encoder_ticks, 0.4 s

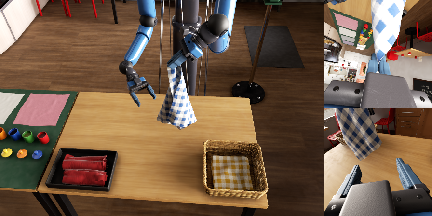R joints 13 -16 90 80 -53 -97, 466 -127 169, 71 64 -30, 67 -74 0, 80. L joints -4 31 110 46 -108 142, 585 24 495, 26 -70 -66, 94 35 0, 5. Torso joints 832. Base. Camera 1448 169 1156, -68 -15 -72, -18 98 -3
2199,1870,3073,2953,1445,950,80,1999,2395,3296,2569,822,3666,5,832,0,0,2048

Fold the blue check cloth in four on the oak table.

2199,1870,3073,2953,1445,950,80,1999,2395,3296,2569,822,3666,0,832,0,0,2048
